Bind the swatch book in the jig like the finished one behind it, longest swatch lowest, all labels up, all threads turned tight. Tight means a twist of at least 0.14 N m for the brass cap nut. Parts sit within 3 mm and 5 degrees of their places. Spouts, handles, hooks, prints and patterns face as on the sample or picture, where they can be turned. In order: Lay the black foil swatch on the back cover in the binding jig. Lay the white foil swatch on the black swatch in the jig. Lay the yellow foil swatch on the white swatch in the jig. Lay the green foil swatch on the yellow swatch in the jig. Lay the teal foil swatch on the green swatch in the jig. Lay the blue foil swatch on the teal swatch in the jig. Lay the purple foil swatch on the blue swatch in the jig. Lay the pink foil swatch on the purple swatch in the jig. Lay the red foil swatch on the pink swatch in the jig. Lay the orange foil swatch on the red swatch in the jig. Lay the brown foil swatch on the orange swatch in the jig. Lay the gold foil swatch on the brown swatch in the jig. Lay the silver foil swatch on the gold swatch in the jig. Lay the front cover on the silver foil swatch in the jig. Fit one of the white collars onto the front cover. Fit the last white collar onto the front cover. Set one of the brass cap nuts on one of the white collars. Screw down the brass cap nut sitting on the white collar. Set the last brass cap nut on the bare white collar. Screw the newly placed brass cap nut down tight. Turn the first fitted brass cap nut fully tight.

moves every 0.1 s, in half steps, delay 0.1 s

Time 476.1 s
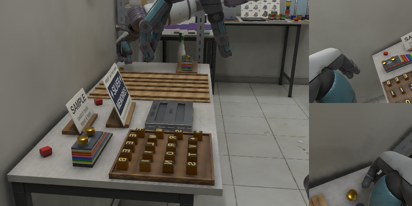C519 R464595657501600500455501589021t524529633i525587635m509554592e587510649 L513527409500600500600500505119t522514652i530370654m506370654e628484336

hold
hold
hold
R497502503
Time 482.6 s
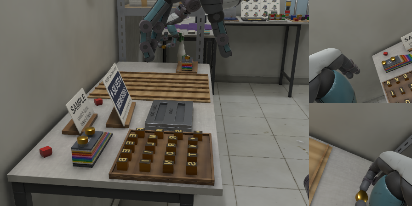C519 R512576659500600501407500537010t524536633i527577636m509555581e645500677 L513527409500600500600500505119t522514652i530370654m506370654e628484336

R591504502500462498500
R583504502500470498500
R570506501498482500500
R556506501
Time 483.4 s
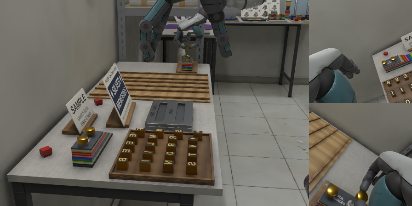C519 R538577660499600500401499513010t524536633i527577636m509555581e674497678 L513527409500600500600500505119t522514652i530370654m506370654e628484336

hold
hold
R501510496
R501520494
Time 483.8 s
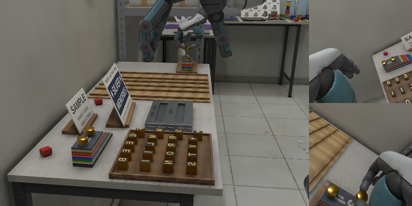C519 R538577660500600500401500513010t524536633i527577636m509555581e674497678 L513527409500600500600500505119t522514652i530370654m506370654e628484336

R501526494
R499524496
R500520498
R500514498
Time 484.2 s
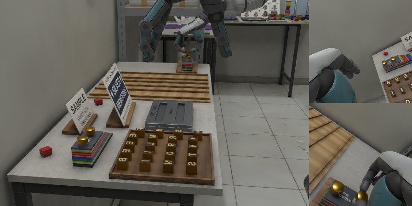C519 R538582659500600500401500513010t524536633i527577636m509555581e673497678 L513527409500600500600500505119t522514652i530370654m506370654e628484336

R500510500
R500508500
R500506502
R500506500
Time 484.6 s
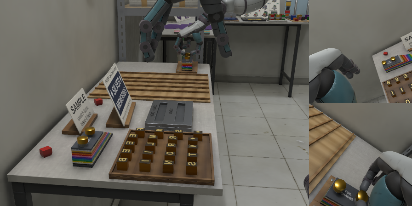C519 R538584658500600500401500513010t524536633i527577636m509555581e672498678 L513527409500600500600500505119t522514652i530370654m506370654e628484336

R500504500
hold
hold
R500502500500510500500t502506498i501494497
R500502500500522500500t502508497i501492496
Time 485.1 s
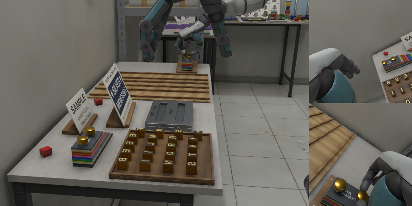C519 R538585659500600500401500513010t524536633i527577636m509555581e672498678 L513527409500600500600500505119t522514652i530370654m506370654e628484336

R502504500500542498500m500501499
R501502498500562498500t502509497i501492497
R501502498500572500500m500501498
R501504498500582500500e445504503
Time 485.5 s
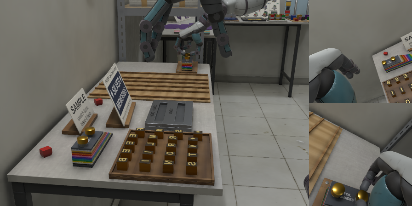C519 R539585659500600499409501541009t524536633i527576635m509556580e670498678 L513527409500600500600500505119t522514652i530370654m506370654e628484336

R503504497500592498500t501507498
R501502498501568498500t501503499i501496499
R500504498503512497500t500499500i500499500m500500501
R500504498501456498500i500501500
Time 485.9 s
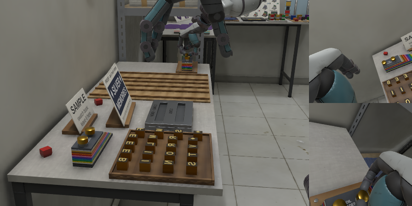C519 R539585659499600499444500583009t524536633i527576635m509556579e659500678 L513527409500600500600500505119t522514652i530370654m506370654e628484336

R498504500502422500500t500499500
R499500502500416502500t500499500i500501499
R499498502500424502500t500497500i500502499
R498498500500432502500t500498500i500501500
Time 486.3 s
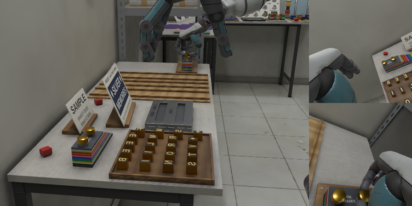C519 R539586658501600500414500550012t525535633i527578635m509556580e667499678 L513527409500600500600500505119t522514652i530370654m506370654e628484336

R496500501500436502500t500497500i500502500
R496500501499442502500t499500500i499503500m500499506
R499498502498444500500t500501500m500500507
R499498502498446500500i500498500m500499512
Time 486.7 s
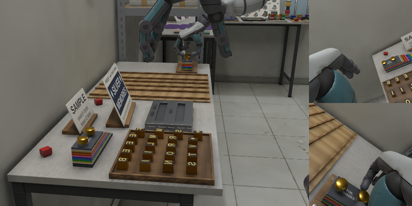C519 R538586658500600501400500506016t524532633i526581635m509556581e672498678 L513527409500600500600500505119t522514652i530370654m506370654e628484336

R497500503500446500500t500505500i500495500
R496500501500444500500
R496498499500444502500t500504500i501495500
Rt500499500i500499500
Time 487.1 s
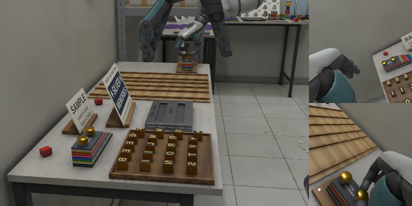C519 R538586658501600501406501466010t524535633i526578635m509555593e669498678 L513527409500600500600500505119t522514652i530370654m506370654e628484336

R500500500498504500500t500502498i501497498m500500498
R500500500498532499500t500506497i501494497m500499496
R502500501498548499500t500508497i501493497
R502498500500554500500m500500496
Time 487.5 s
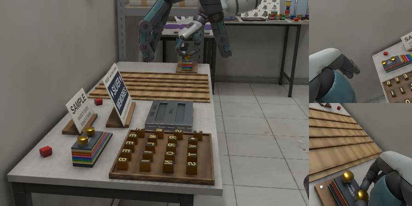C519 R538586658500600500407500463009t524536633i527576635m509554591e669499678 L513527409500600500600500505119t522514652i530370654m506370654e628484336

R502498500500556500500t501508497i501493497m500500496
R501498498500556500500m500500496
R502498500500556500500m500500496
R502498500500558500500
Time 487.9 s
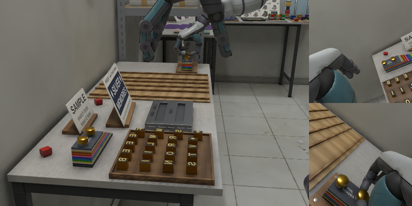C519 R538586659501600500400501503008t523537633i527576635m509554586e672498678 L513527409500600500600500505119t522514652i530370654m506370654e628484336

R501498498500564500500m500500496
R501498498500570500500
R501500498500576500500m500501497e455504503
R501500498501584498500
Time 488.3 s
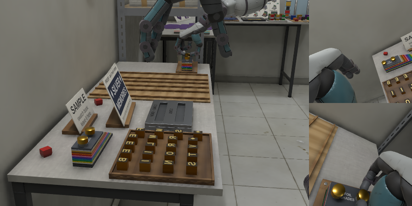C519 R539586659500600499412500547008t523537633i527576635m509554581e669499678 L513527409500600500600500505119t522514652i530370654m506370654e628484336

R501498498501580498500t502505498i501494498
R501500498501538498500t500502500i500498500m500499501
R500500498504486499500t500499500i500501500
R500500500504440499500
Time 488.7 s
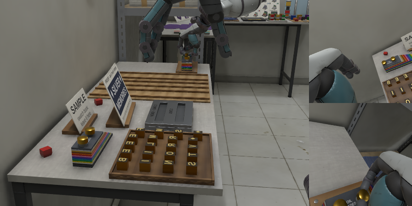C519 R539586659499600499444500583009t523537633i526577635m509555580e659500678 L513528409500600500600500505119t522514652i530370654m506370654e628484336

R500500500502418500500t500499499
R499498502500418500500t500499500i500500499
R499498502500428500500t500496500i500503499
R498500500498434500500t500497500i500502499
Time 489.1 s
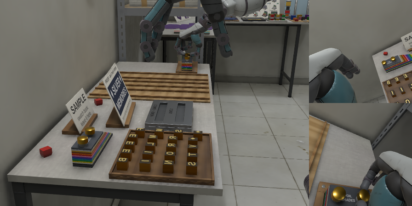C519 R538586658500600501411500545011t523535632i526578635m509554581e668499678 L513527409500600500600500505119t522514652i530370654m506370654e628484336

R498500500498440500500i500502500
R499498502499444502500t500501500i499502500m500500505
R499498502500446502500t501502501i500502501m500500508
R497500503500458500500m500500508
